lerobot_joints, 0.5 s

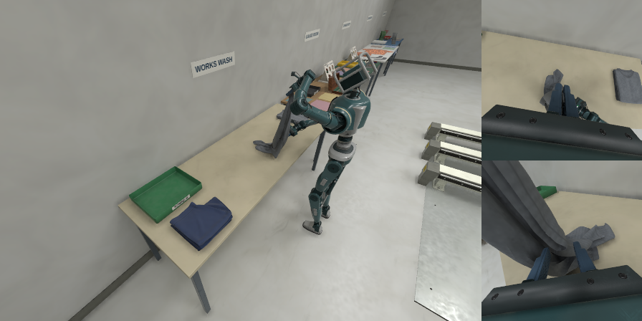R joints 33 25 -68 99 -159 23 -159, 468 81 146, 52 77 -38, 82 -57 -1, 45. L joints 127 47 -83 119 -89 91 -113, 435 154 558, 66 -6 -75, -10 -99 -1, 4. Torso joints 504. Base. Camera -185 1534 1110, 48 -61 -62, -80 -61 -2
{"right_j1.pos": 33.2, "right_j2.pos": 24.7, "right_j3.pos": -68.0, "right_j4.pos": 98.7, "right_j5.pos": -159.0, "right_j6.pos": 23.2, "right_j7.pos": -158.9, "right_grip.pos": 41, "left_j1.pos": 127.5, "left_j2.pos": 47.4, "left_j3.pos": -83.0, "left_j4.pos": 118.7, "left_j5.pos": -89.3, "left_j6.pos": 91.4, "left_j7.pos": -113.4, "left_grip.pos": 3, "t1.pos": 503.9, "forward.pos": 0.0, "left.pos": 0.0, "turn_left.pos": 0.0}

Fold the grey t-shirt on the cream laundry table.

{"right_j1.pos": 34.4, "right_j2.pos": 20.7, "right_j3.pos": -68.9, "right_j4.pos": 93.0, "right_j5.pos": -159.0, "right_j6.pos": 21.7, "right_j7.pos": -159.3, "right_grip.pos": 41, "left_j1.pos": 127.5, "left_j2.pos": 47.3, "left_j3.pos": -82.9, "left_j4.pos": 118.6, "left_j5.pos": -89.2, "left_j6.pos": 91.5, "left_j7.pos": -113.4, "left_grip.pos": 5, "t1.pos": 504.0, "forward.pos": 0.0, "left.pos": 0.1, "turn_left.pos": 0.0}
